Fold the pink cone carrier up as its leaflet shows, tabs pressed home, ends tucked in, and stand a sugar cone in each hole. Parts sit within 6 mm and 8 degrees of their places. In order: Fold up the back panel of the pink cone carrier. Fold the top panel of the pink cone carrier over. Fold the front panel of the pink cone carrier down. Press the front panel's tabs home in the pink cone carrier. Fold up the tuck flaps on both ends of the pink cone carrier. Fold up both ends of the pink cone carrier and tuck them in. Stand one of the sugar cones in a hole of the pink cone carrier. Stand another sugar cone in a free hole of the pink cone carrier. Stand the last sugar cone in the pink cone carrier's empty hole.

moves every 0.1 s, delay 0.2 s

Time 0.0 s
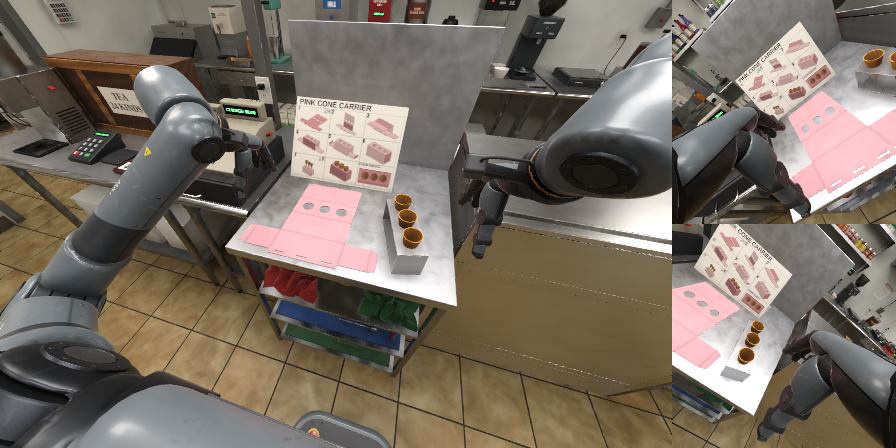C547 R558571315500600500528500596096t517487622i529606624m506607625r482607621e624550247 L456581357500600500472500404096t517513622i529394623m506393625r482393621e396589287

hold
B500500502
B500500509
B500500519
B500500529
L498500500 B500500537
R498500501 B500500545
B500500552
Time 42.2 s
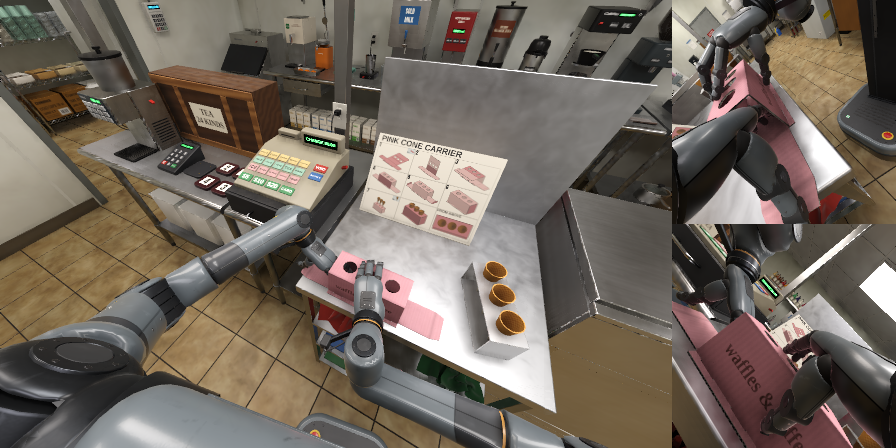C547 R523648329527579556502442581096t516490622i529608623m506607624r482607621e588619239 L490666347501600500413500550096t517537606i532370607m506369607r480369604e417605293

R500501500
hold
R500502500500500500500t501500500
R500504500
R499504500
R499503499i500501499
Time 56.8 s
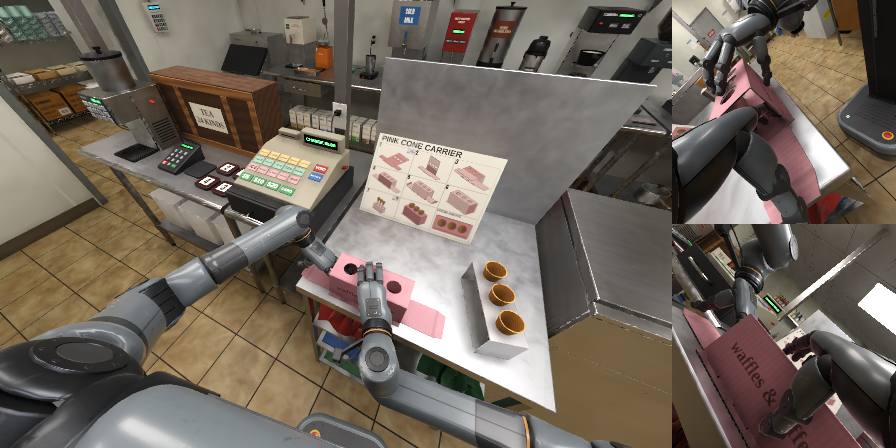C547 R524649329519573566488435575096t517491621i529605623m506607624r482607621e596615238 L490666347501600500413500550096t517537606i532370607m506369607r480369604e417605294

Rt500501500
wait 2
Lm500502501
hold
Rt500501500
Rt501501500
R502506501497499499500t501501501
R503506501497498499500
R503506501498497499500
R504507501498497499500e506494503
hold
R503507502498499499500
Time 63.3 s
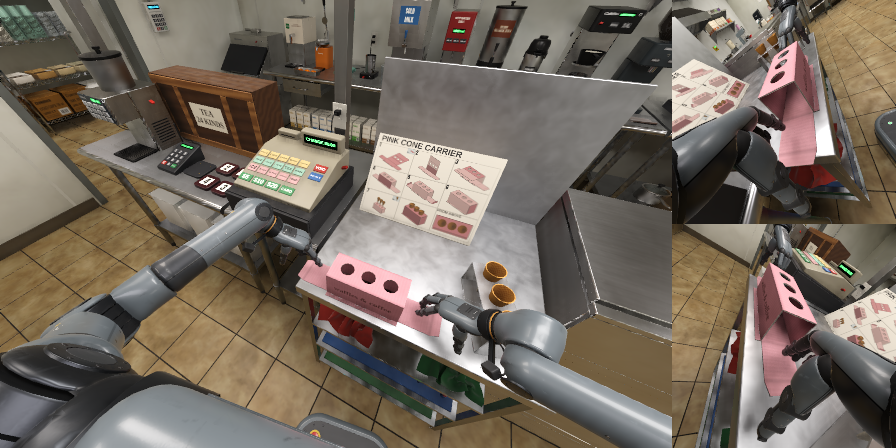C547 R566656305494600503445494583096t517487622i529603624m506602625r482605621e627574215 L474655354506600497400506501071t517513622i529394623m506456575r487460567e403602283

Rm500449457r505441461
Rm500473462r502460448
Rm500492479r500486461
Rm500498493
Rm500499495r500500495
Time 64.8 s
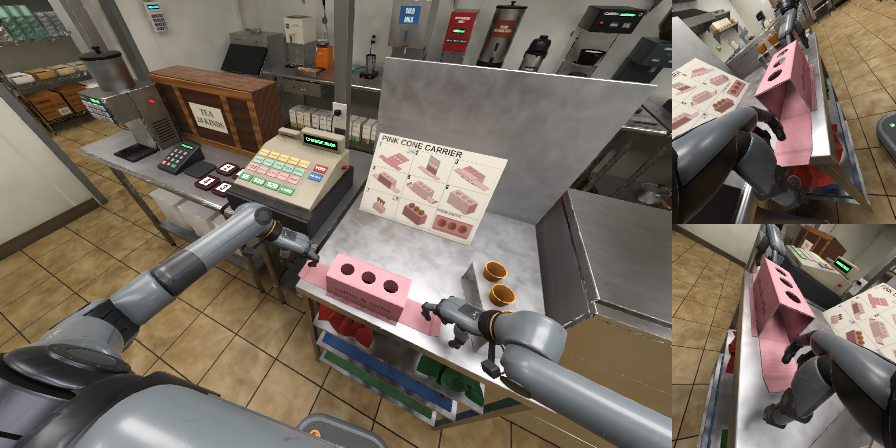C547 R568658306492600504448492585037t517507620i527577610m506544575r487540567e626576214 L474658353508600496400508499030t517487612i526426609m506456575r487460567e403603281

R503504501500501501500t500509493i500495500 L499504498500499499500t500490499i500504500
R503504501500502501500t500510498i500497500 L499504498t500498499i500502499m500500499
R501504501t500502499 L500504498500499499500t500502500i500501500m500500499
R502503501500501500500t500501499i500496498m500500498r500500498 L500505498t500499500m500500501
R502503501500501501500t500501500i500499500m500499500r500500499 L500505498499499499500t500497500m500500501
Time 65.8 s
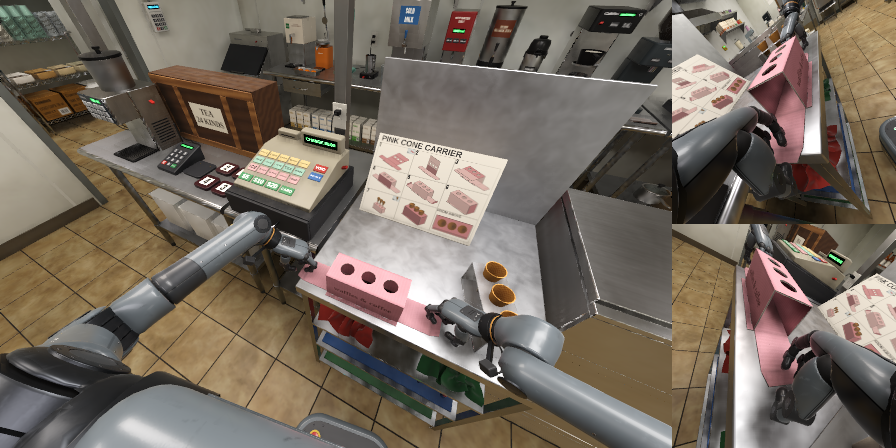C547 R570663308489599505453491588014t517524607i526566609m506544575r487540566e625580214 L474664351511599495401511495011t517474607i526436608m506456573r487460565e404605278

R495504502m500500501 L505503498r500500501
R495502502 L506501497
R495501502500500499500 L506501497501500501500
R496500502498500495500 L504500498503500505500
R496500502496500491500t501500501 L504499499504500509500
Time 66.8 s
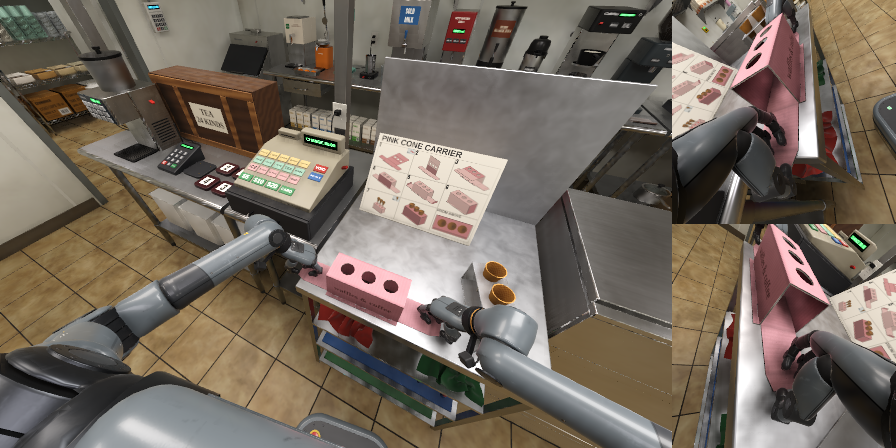C547 R568664309511599495451509587014t517524609i526566608m506544575r487540567e623586220 L476665350489599505401490495014t516476608i526433608m506456575r487460567e404604280

R494497501493493488500t502503498i500502502e498500525 L505498498506500512500t502498499
R493497501493493489500i500503502 L506497498506500512500t502497498
R492497502494494491500 L506497497504500510500
R491496503497497498500t501503498 L508496496501500503500
R490495504501500505500t501504498i500502500 L508496496498499495500i500501500
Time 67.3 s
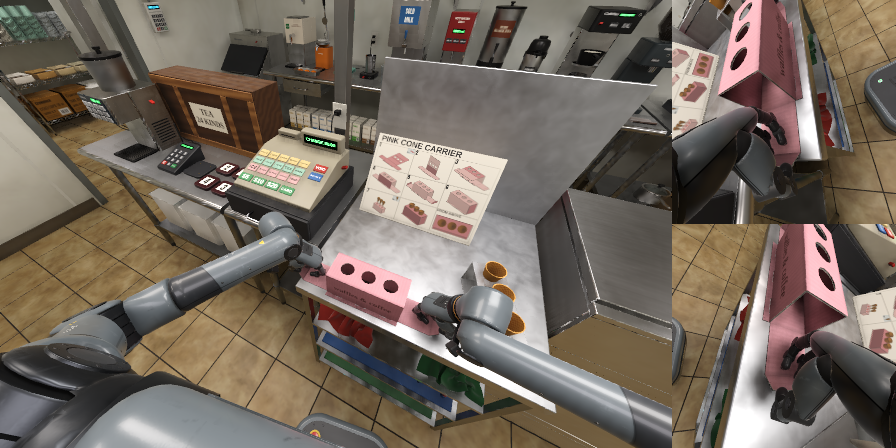C547 R566662310530595487445528579015t517524608i526568610m506544575r487540567e622586231 L477663350471595514404471494014t518475607i526432609m506456575r487460567e405604282

R491496505506506511500i500499499 L508498497496494488500
R494498505510511514500 L506499499495489484500t500498500
R496500504511514516500t500499500 L506499499493487482500t499499501
R497501503510514518500t499498501 L506500498493487481500t499500501
R498503503508512516500 L504502499493488483500
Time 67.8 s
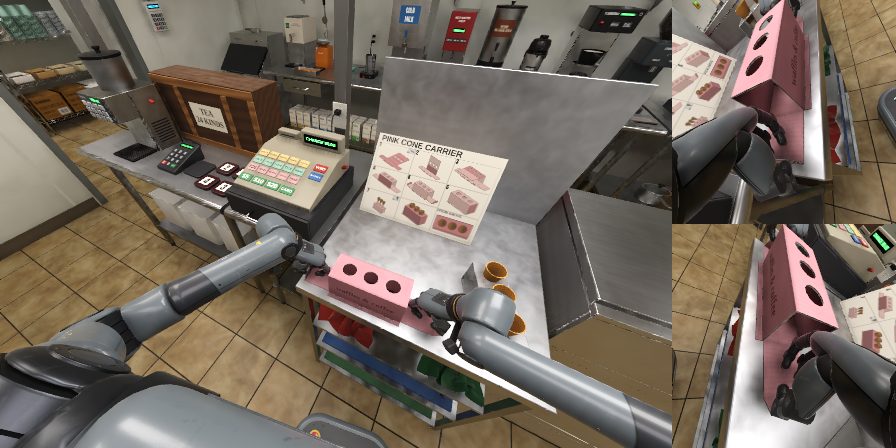C547 R562661312508600496452508588011t518528606i526568609m506544575r487540567e622588224 L482662348491600503402492482011t518473607i526433609m506456575r487460567e405606277

R498504502506509513500 L503504500494491487500t500501501
R497503501503502506500 L502504500497498494500
R499502501500494498500t500502500i500497499 L501502500501506501500t500501500i500503500
R504501500498488493500t500505500i499494499 L497501503504512506500i500505500
R510500499497484491500 L493500507505515509500i500505500
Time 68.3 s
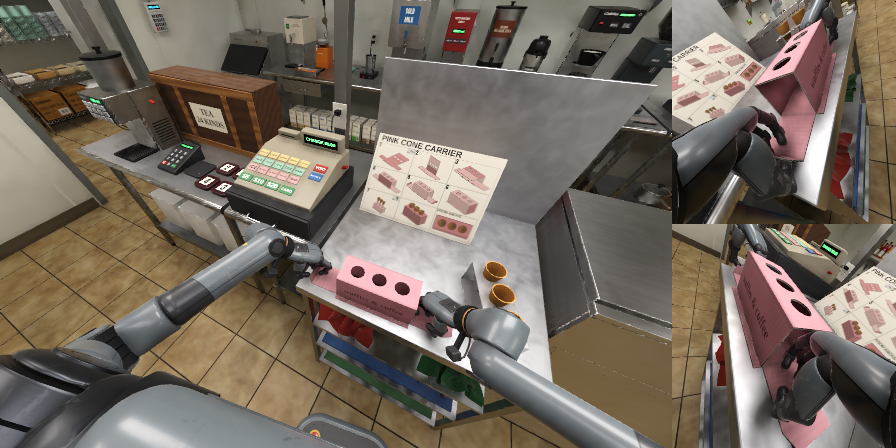C547 R560662313492600504460493591012t517526607i526567609m506544575r487540567e621591218 L484663347509600496404507474012t517474608i526434609m506456575r487460567e405609274

R512501496497482494500i500496500 L489501508503518506500t500497499i500502499
R512502494498481498500i499496500 L489502506501518502500t500493499i500503498m500500497r500500497
R508502496499488500500t500501500i500496500 L493501503500512500500t500496500i500505500m500500501r500500499
Rt500502500i500495500 Lt500497501i500499501m500500501r500500501
Rt500503500i500495500 Lt500498501
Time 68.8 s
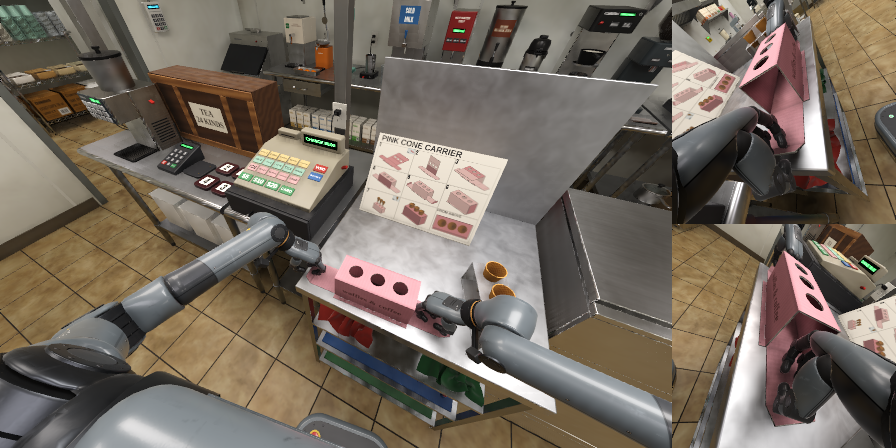C547 R566663311500600500435500576004t517531607i525559609m506544575r487540567e625578225 L479664350500600500400500502004t517469607i525440608m506456573r487460565e405604282

R500499499500500500500t500504500i500495500 Li500497500r500500501
Rt500504500i500495500 Lt500497500
Rt500504500i500496500 Lt500496500
Rt500504500 Lt500496500
Rt500504500 Lt500496500
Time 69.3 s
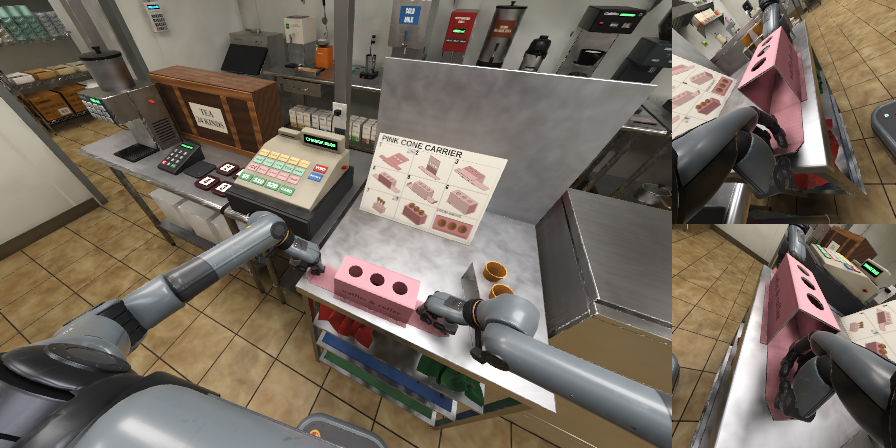C547 R566663311500600500435500576000t517536608i524552609m506544575r487540567e626578225 L479664350500600500400500502002t517466608i525438609m506456575r487460567e405604282

Rt500504500
Rt500500499 L499500500t500497500
Rt501502499i500497499m500500498r500500498 Lt500497500
Rm500500497r500500497 Lt500497500
Rt501505498i500495497m500500497r500500497 Lt500499499
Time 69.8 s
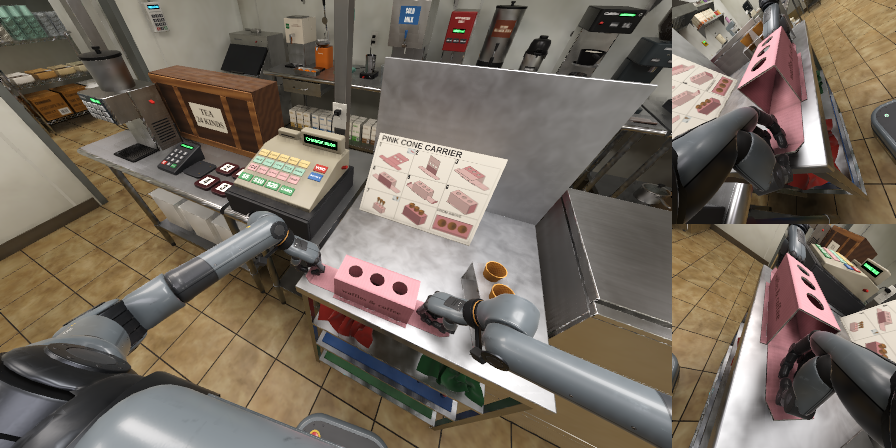C547 R566663311500600500435500576000t517539608i524550609m506544574r487540566e626578226 L479664350500600500400500502000t518461608i525438609m506456575r487460567e405604282

Rt500502499i500498499m500500497r500500497 Lt500499498i500503499m500500499r500500499
Ri500498499m500500497r500500497 Li500504498m500500497r500500497
Rm500500497r500501498 Lt501498499
Rt501502499 Lt500498499m500500497r500500497
Rr500501499 Li500501500m500500497
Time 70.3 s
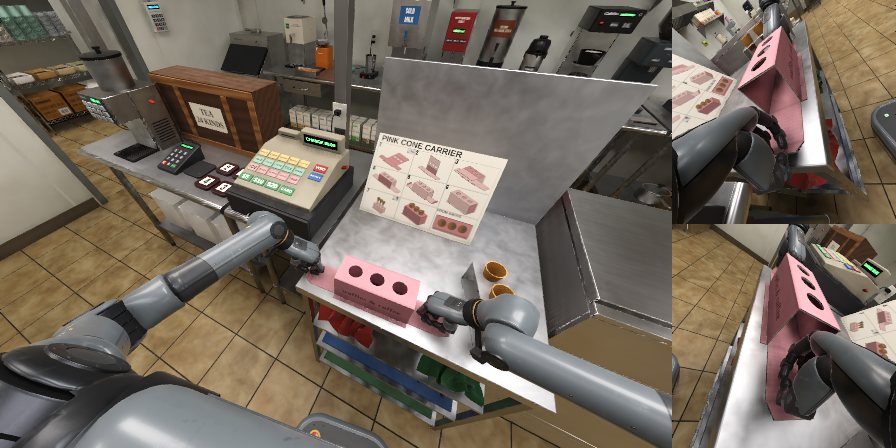C547 R565663311500600500435500576000t517539608i524550609m506544569r487541562e626578225 L479664350500600500400500502000t518459607i525441607m506456572r487460564e405604282

Lr500499498
Ri500499499 Li500501500
Lm500500499
Li500501500r500500499
hold
R500499500 L501498500
R499491501 L501491499i500501500
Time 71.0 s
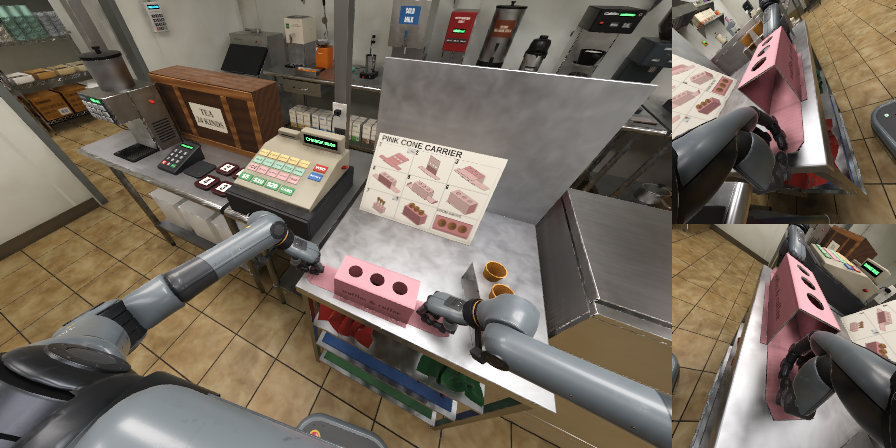C547 R566663311500600500435500576000t517539607i524550609m506544569r487542561e626578226 L479664350500600500400500502000t517459606i525441607m506456569r487459561e405604282

R498482501t500501499 L502482499t501498500
R495475502502500503500 L505475497499500498500i500502500
R491473504503500506500 L508472496497500494500t501497499i500502499m500500499r500500499
R489474506504500508500 L511474494496500491500t501496499i500503499m500500498r500499498e501502498
R486478507504500510500 L514478494495500490500t501495498i500504499m500500497
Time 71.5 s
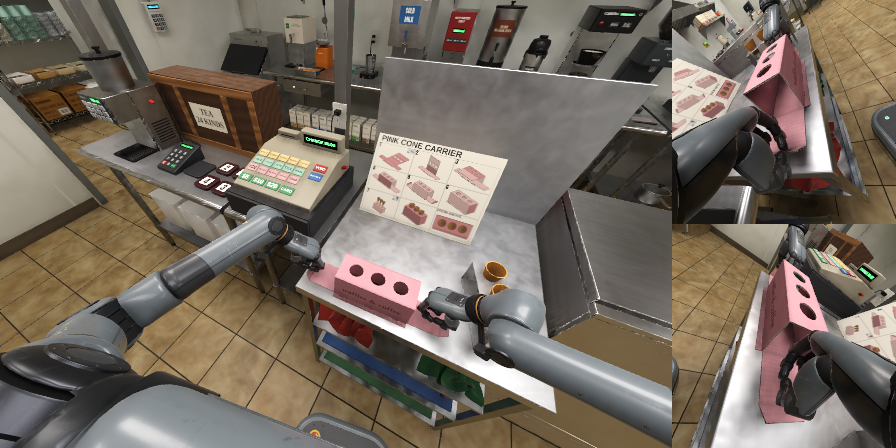C547 R564655312497600502435497576000t517539607i524550609m506544569r487542561e627573225 L481655349503600499400503502000t518458607i525442608m506456569r487459561e404602282

R484481508504500509500 L516482493496500492500i500505498r500499498
R484485508503500506500t501502499 L516486493497500494500t501495498i500505498m500499498r500499498
R486490506 L514491493m500499498
R489494505 L511494495t501495498r500500498
R493497503 L507496496i500505498r500500499
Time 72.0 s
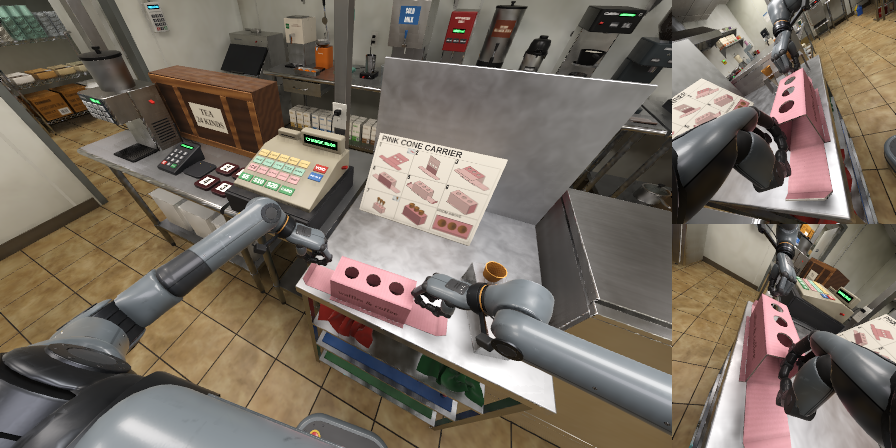C547 R555644316483598508436483575000t517539607i524550609m506544569r487542561e627573226 L490645345517598492401517502000t518455606i525445607m506455565r486457558e405604282

R496498502 L504498498m500500499
R498499501500500501500
Lt500499500i500501500m500499497r500499498
Lt500501500i500500501m500500501r500500501
Lm500501503r500501502
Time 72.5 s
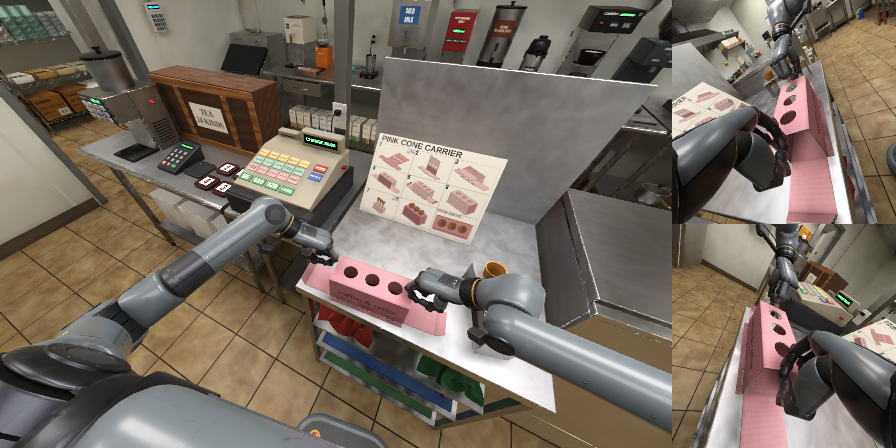C547 R553643317482598508437483575000t517539607i524550609m506544569r487542561e627574227 L492644344517598492401517502000t517455607i525445608m506455563r486457556e406605282

Li500500499m500501505r500502504
Li500501499
Lt501496498i500504498m500500502r500500502
Lt501493497i499506497m500500499r500499500
Lt501495498i500504498m500500497r500499498
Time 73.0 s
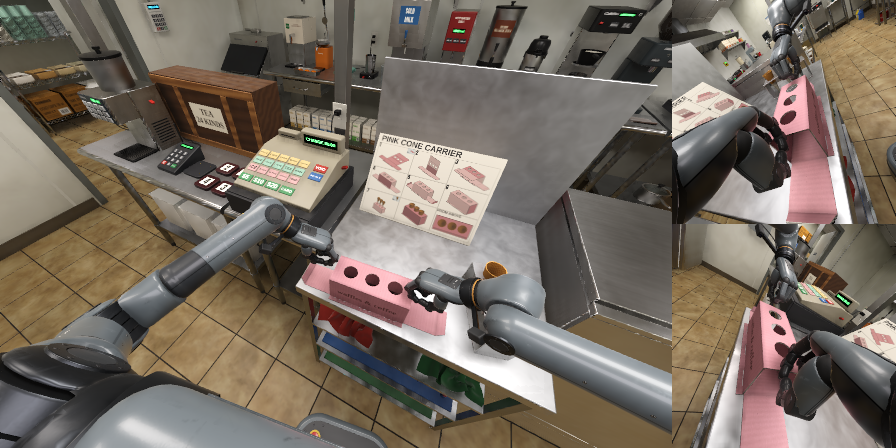C547 R553643317482598508437483575000t517539607i524550609m506544569r487542561e627574227 L492644344517598492401517502000t517456606i525445608m506456567r487459560e406605282

Lt501500500i500500501
Lt500501500i500499500m500500499r500500499
Lm500500502r500501501
Lm500500503r500501502
Lt501498499i500502499m500500503r500501502
Lt502495498i500505498m500500501r500500501
R499499499 Lt502493497i500506497m500500498r500499499
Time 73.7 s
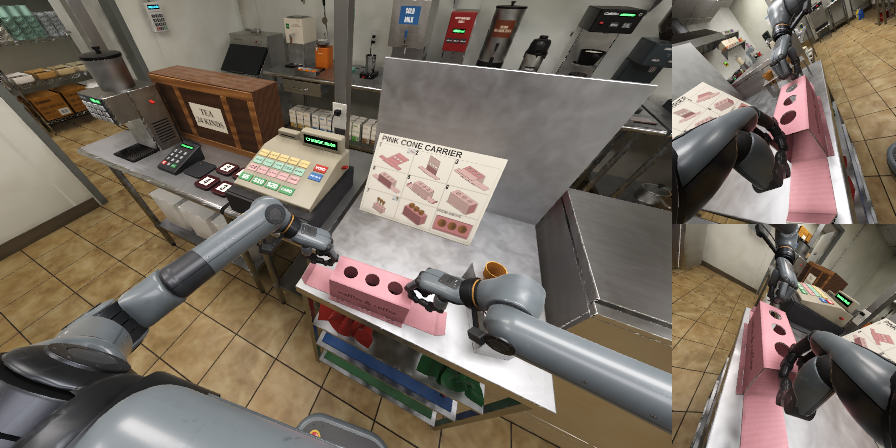C547 R553643317482598508437483575000t517539607i524550609m506544569r487542561e627574227 L492644344517598492401517502000t517456607i525444608m506456567r487459560e406605282

Lt501498499i500502499m500500497r500499497
Lt500501500i500499500r500499498
Lm500500501r500500501
Lm500500502r500501502
R502500499 L498500500m500500502r500501502
R510501496500500499500t500497500i500504500m500500501r500499502 L491500503t500505501i500497501m500501503r500501502
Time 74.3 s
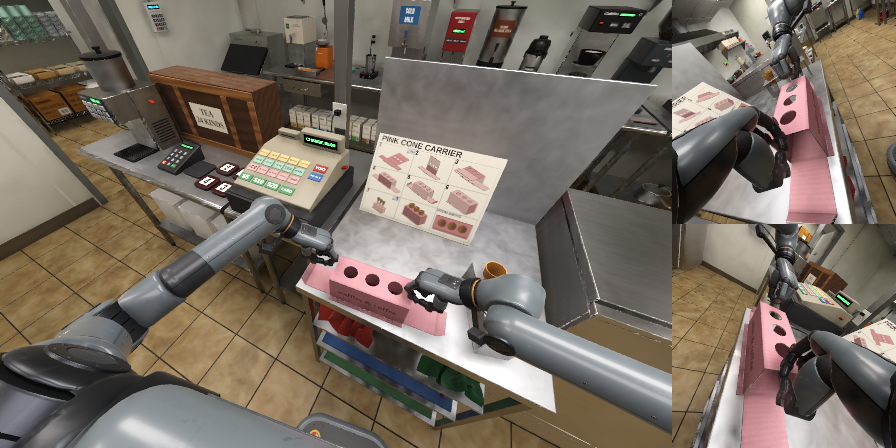C547 R552643317483598508437483575000t517539607i524550609m506544569r487542561e627574227 L492644344517598492401517502000t517456607i525444608m506456566r487458559e406605282

R518501492500501498500t500488502i501515501m500500504r500499504 L484501506t500515502i501489501m500500505r500501505
R518503490498503494500t501485500i502519500m500500506r500499505 L484503506502498504500t500521502i501485501m500500507r500500506
R514505492496505491500t500486501i501517500 L488505504503497508500t500517501i501487500r500500505
R512506493495507489500t500491501r500500502 L490507502504497510500t500511501
R511506494495507488500t500495500 L490508503505497510500t500504499
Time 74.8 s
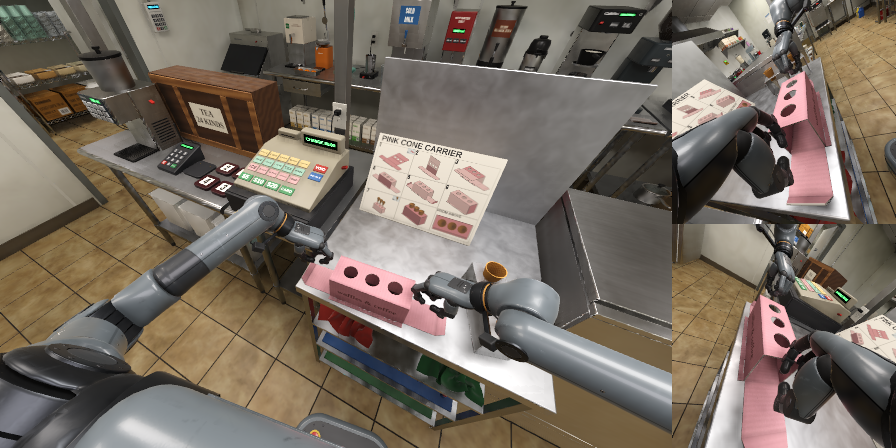C547 R559644314489599506438488578011t517527608i526566609m506544574r487540565e628571223 L486645347513599494401513500012t517473609i526432609m506456573r487459565e403603281

R511507494495507488500 L491509502505497510500
R510507495495507488500 L492510501505496511500
R508509495495506488500 L494512501505496511500
R507511496496506488500 L496513501505497510500
R507513496496506490500 L495514501503498507500
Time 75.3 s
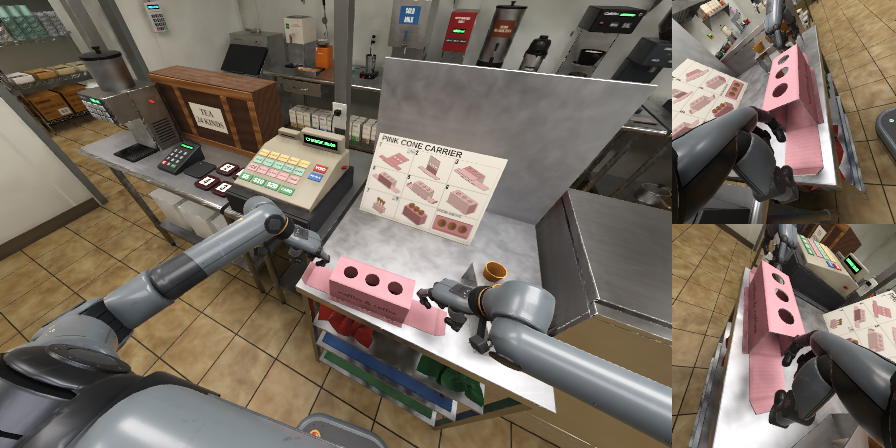C547 R566648310511599497448508585021t517520608i526572609m506544575r487540567e627575224 L480650348494600503400494494021t517479608i526427609m506456575r487459567e401601281

R507516496497504492500 L495516501502498504500
R504522497498502495500 L496521500501499502500
R501526498 L499524500
R501523499500500500500 L500521500
R500517500 L500515501
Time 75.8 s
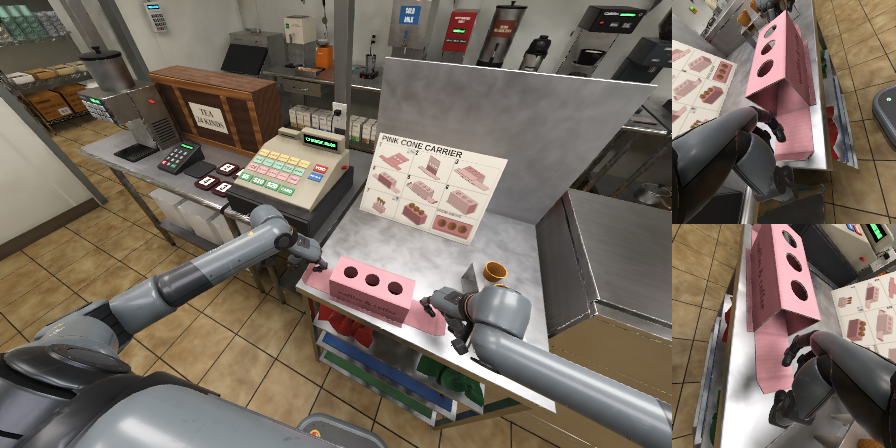C547 R569659308524596490457520588021t517520608i526572609m506544575r487540567e624582226 L478661349484599506402485490021t517479608i526427609m506456575r487459567e403603280

R496509498501502500500 L500508504501502500500
R494502496500504500500 L500502508501504500500
R492501495500505500500 L499501510500505500500
R491501496500505500500 L499501511499505500500
R492501496500505500500i500501501 L499501511500505501500i500499501
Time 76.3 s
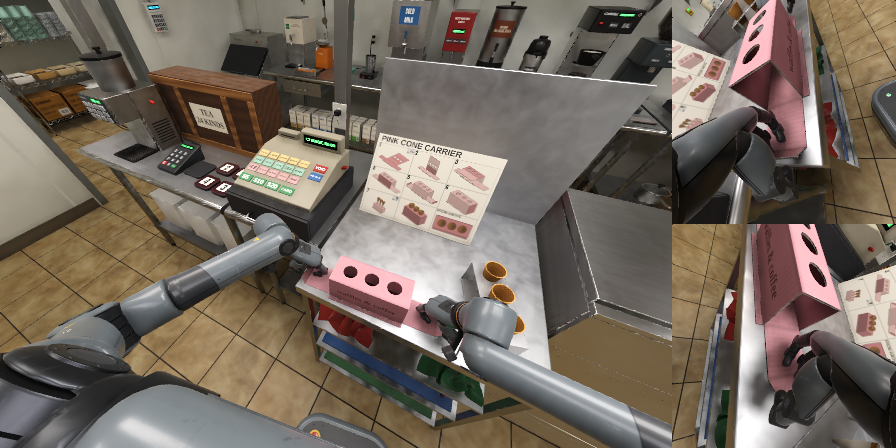C547 R568663308523597489460520590021t517520608i526572608m506544575r487540567e622587225 L478665351485599508401485494020t517479608i526428608m506456575r487459567e405604283

R492501496500504500500 L500501511500504501500i500499502
R492500496500504500500 L500501510500504500500
R492499496499505500500 L499501509500504500500
R495495498 L499498504
R498490499500500501500t500503500i500497500 L500494498500499501500
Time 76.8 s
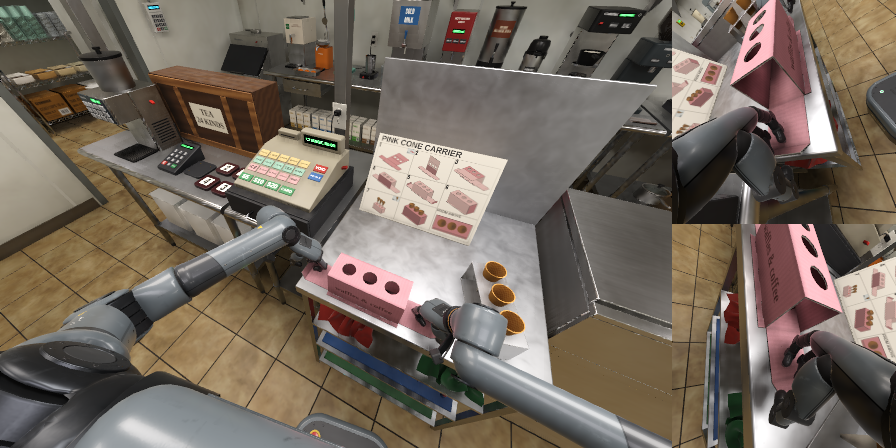C547 R563663305522597488468519593021t517520608i526572609m506544575r487540567e620591225 L478664357486599509401485503020t517479608i526428609m506456575r487459567e408603287

R504491500503497506500t500505500i500495500 L500494497
R508496500507494512500 L500497498i500500499
R510499500508493515500t500499500i500499500
R511499500508493515500t500503499i500496498m500500498r500500499
R509499500507494513500t500501500i500499500m500501500r500500501
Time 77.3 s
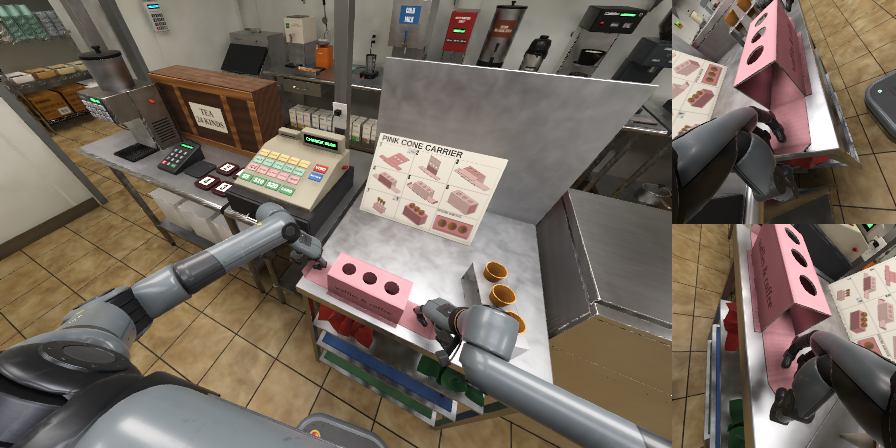C547 R564660305511599494463510592015t517524608i526568609m506544575r487540567e624584218 L478663356485598509401484503021t517479608i526427609m506456575r487459567e407602287

R507500501506495511500t500502499i500496499m500500499r500500499
R505500500505496508500t500500501i500501501m500500501r500500501
R504500500503498506500
R502500500502499503500
hold
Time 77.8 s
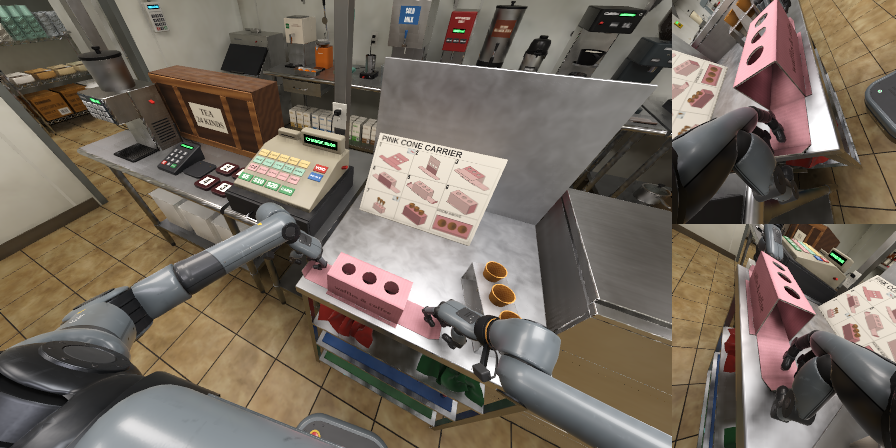C547 R567660305491599505454491588013t518526608i526566609m506544574r487540567e626577212 L478663356485598509401484503021t517479608i526427609m506456575r487459567e407602287

R500500500500500500500
R500500500t500500499
R501501500
R504505502500498500500 L500502500
R506510504500496500500 L500505500
R504512504 L500506500
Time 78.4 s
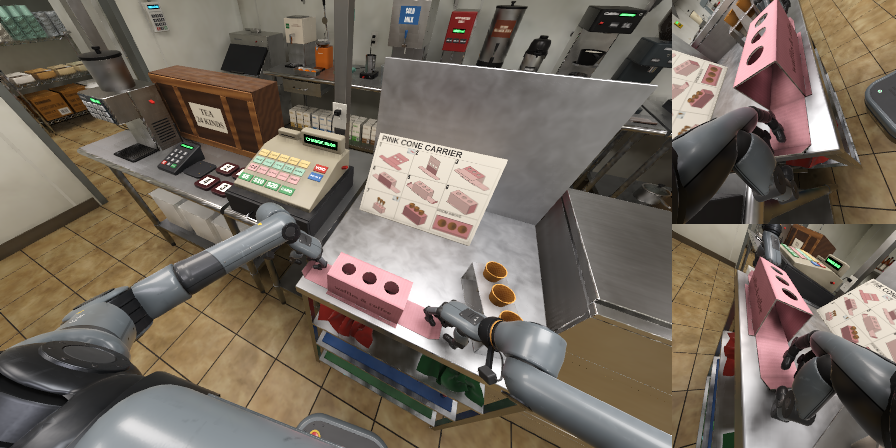C547 R568661306489599506452489587013t518526607i526567609m506544575r487540567e626576213 L478663356485598509401484503021t517479608i526427609m506456575r487459567e407602287

R500512502 L500505500
R496508501499500499500 L500503500
R494503502499500498500
R494500503497500494500e499503510 L499502500500500500500
R496499503495500491500
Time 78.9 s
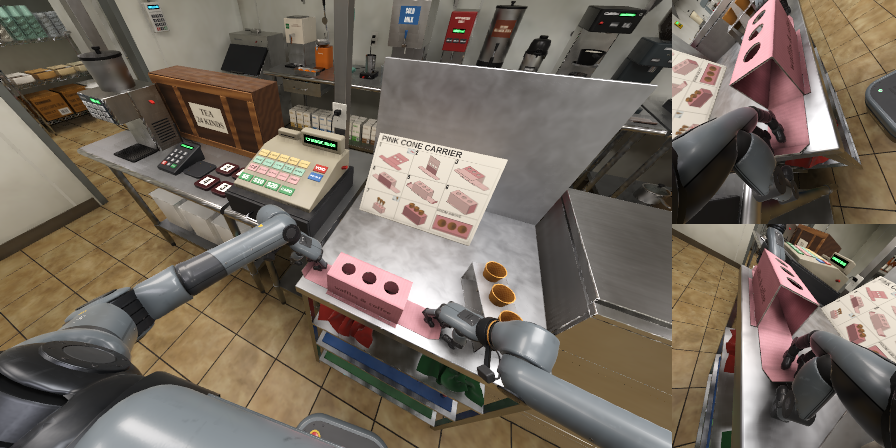C547 R568665307490599505450491586013t517526607i526567609m506544575r487540567e625579216 L478665357485598509401485503021t517479608i526428608m506456575r487459567e407603287

R497498503495500491500
R497497502495500491500i500501500 Li500499501
R497497502495500490500
R497497502494500489500 Li500499502
R496497502494500489500
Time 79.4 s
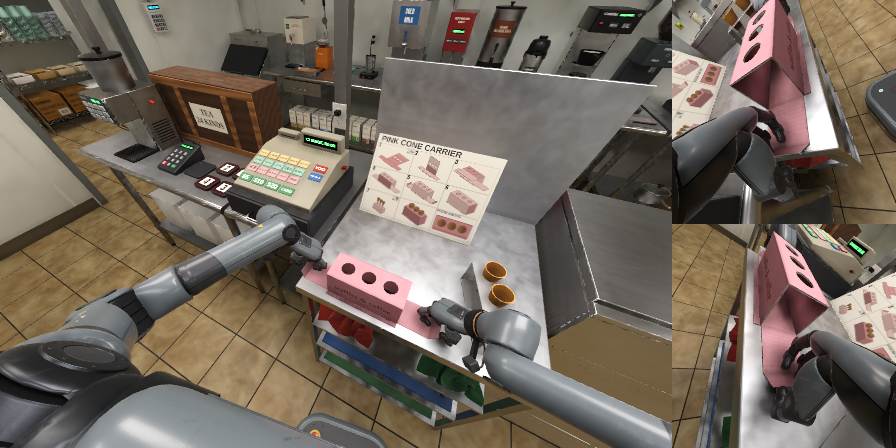C547 R567665308506600497450505586014t517525607i526567609m506544575r487540567e625580223 L478665357485598509401485503020t517479608i526428608m506456575r487459567e407603287

R495497503494500489500t500500501
R494497504495500490500 Li500498501
R494498504496500492500 L500502498500499501500t501497500i500502501
R494497504499500498500 L502500493501496502500t501499500i500501500
R493497504502500504500t501502499 L505498489502493503500t501496499i500503499m500500499r500500499
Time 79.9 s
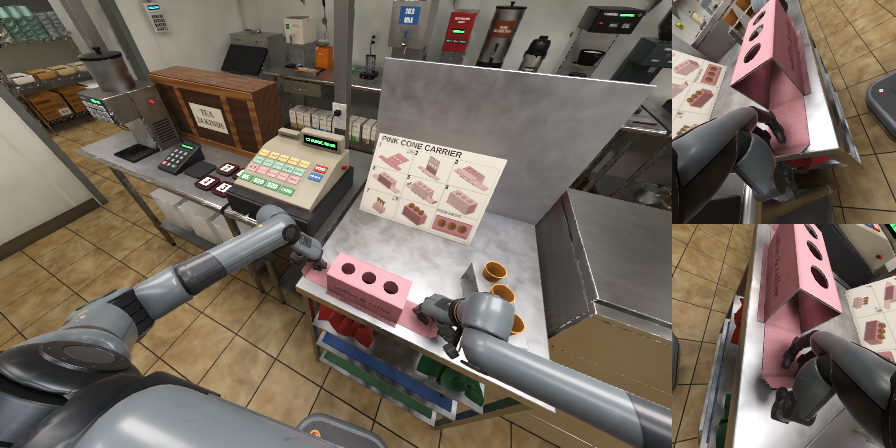C547 R566663309526596486453525585015t517524609i526567609m506544575r487540567e623584232 L478665356485598509401485502019t517479608i526430609m506456575r487459567e407603287

R494497503505503509500 L509496489503493503500t500494499i499506498m500500497r500500497
R495498503508506512500t501503499 L512495491502495501500t500492498i499507497
R496499503510509515500 L511496494498495495500m500500497r500500497
R496500504510511517500t501502499 L509498497495493488500t501494499i500504499m500500497r500500497
R497501504509511516500 L506499499493491484500t500504502i500496503m500500503r500501503
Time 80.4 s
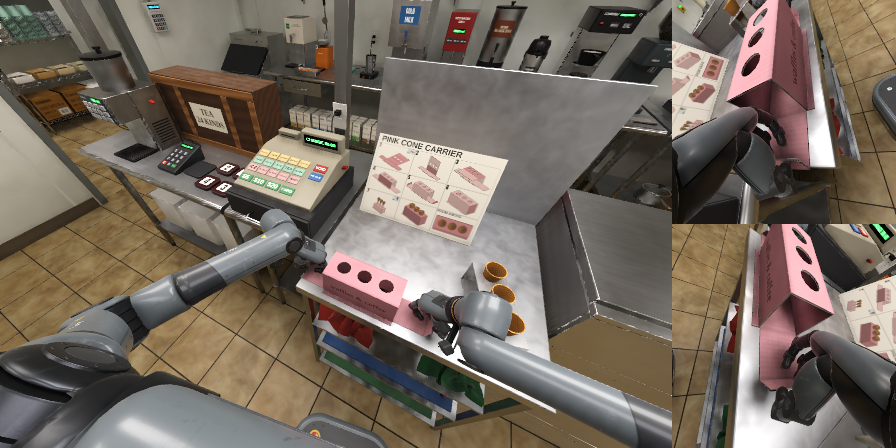C547 R562662311511599494456511589014t517525608i526567609m506544575r487540567e623585225 L482663352482598510402483492009t517472606i526437607m506456572r487459564e406605283

R498502503507508513500 L504500499492490484500
R498502501503501506500 L503500499493489486500m500500504r500500504
R498502500500495499500t500499500 L503501500494491490500t500502500
L502503500498499496500i500499500
R500501500500497498500t500502500i500498500 L500502500502506501500t500497500i500503500
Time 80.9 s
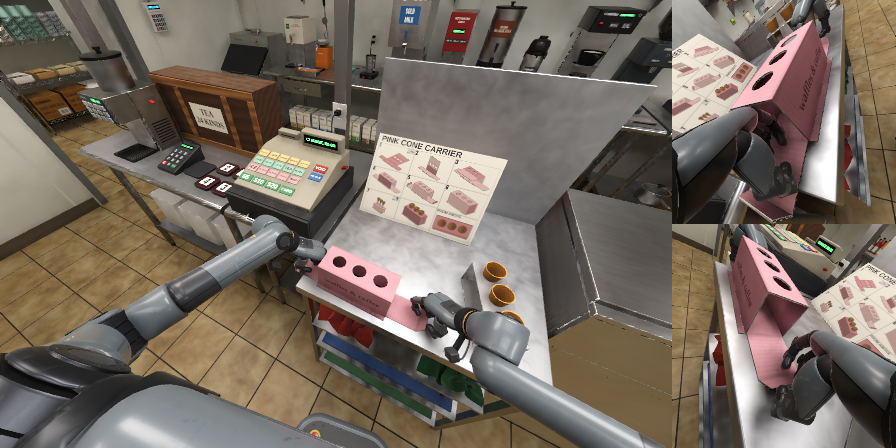C547 R560662313491599504465493594012t518527607i526567609m506544575r487540567e622588219 L486663351508600496403506475013t517475608i526434609m506456574r487460567e406608278

R504500496498493495500t500504500i500495500 L496500500504512506500t500495500i500505500
R508499493496487492500 L491499501505515508500i500505500
R510501492497482494500t500503500i500496500 L488501504504518506500
R510503493499481498500i500495500 L488502505501518502500t500498500i500504500
R508502496500488500500 L492501504500512500500i500505500
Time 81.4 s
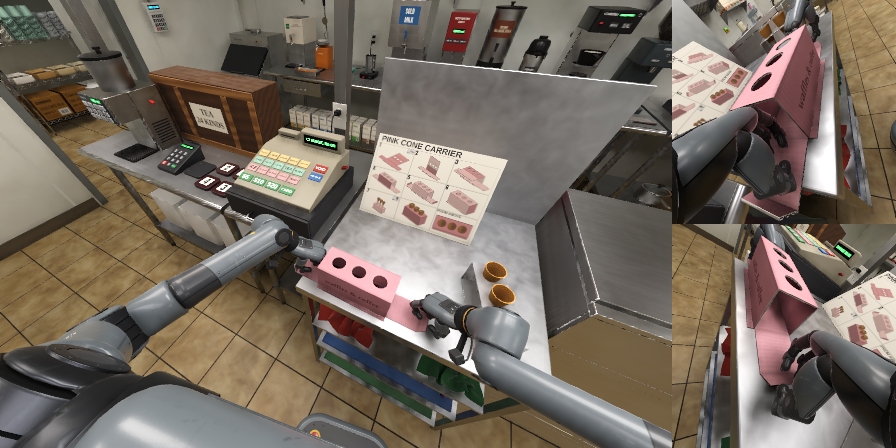C547 R563663310500600500447500585007t518530607i525562609m506544575r487540567e625580224 L482664351501600500400501496006t518470608i525438609m506456575r487460567e406605283

Rt500502500i500495500 Lt500498500i500505500
Rt499502500i499495500 Lt500497500i500505500
Rt499503500i499495500 Lt500496500i500505500
Rt500504500i500495500 L500500500t500496500i500505500
Rt500504500i499496500 Lt500496500i500504500
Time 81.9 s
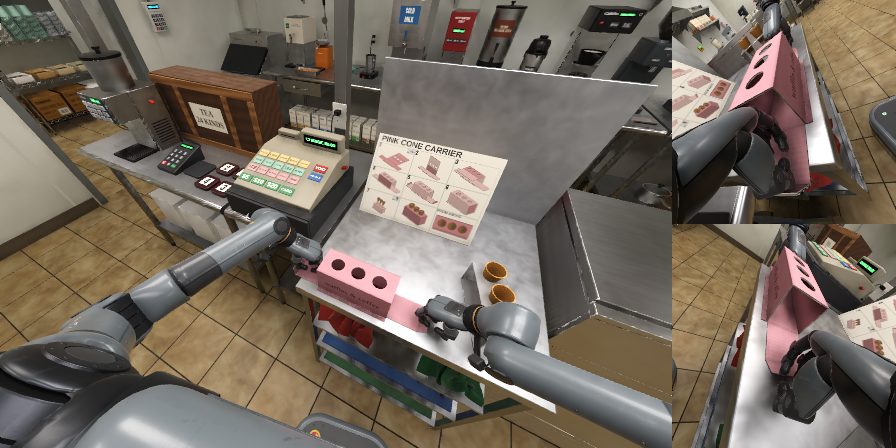C547 R565663309500600500438500579000t517533607i525555609m506544575r487540567e626576225 L480664352501600500400501507000t518466608i525446609m506456575r487460567e407604285

Rt500504500 Lt500496500
R500498500t500504500 L500498500t500496500
R499490500t500504500 L501490499t500495500
R498481501t500505500 L502482499t500499499i500501499
R495476503501500503500t500501499i500499499 L505476497498500498500t500498498i500503498m500500499r500500498
